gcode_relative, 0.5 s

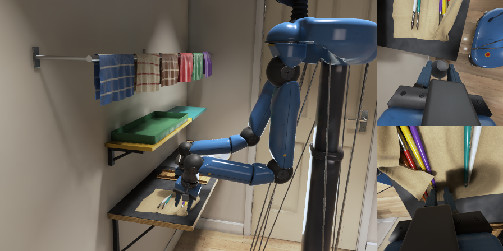R 499 -72 776, 0 0 -100, 100 3 0, 21. L 429 226 856, 25 -32 -91, -96 2 -27, 41. Base. Camera 106 1441 1468, 24 -95 -22, -97 -25 2

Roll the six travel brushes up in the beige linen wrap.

T1 G91 G1 X1.9 Y16.0 Z-0.2 A0.1 B0.2 C3.3 S10.4
